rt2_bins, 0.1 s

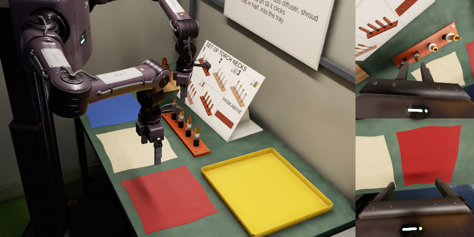R 400 -244 161, 0 0 -100, 49 -87 0, 110. L 481 131 157, 0 0 -100, -10 -100 0, 31. Base. Camera 550 -1287 970, -5 84 -54, 100 8 3

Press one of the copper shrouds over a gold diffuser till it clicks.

0 128 128 128 128 128 128 0 121 143 128 127 129 128 176 128 128 128
